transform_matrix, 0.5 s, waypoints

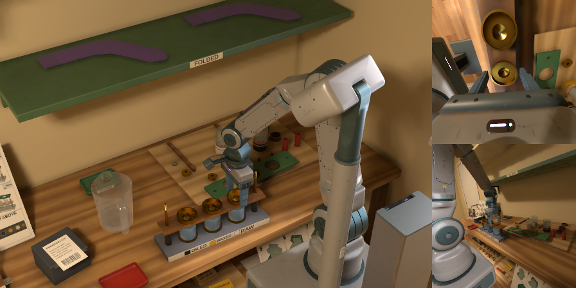R 373 114 115, 0 0 -100, 100 -7 0, 69. Base. Camera -764 872 1328, 68 -41 -60, -53 -85 -1
matrix: 0.072 0.997 0.001 0.373 0.997 -0.072 0.001 0.114 0.001 0.001 -1.000 0.115; gripper: 0.069
base: 0.000 0.000 0.000

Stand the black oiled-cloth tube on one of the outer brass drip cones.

matrix: 0.263 0.965 0.006 0.415 0.964 -0.263 0.029 0.072 0.030 -0.002 -1.000 0.160
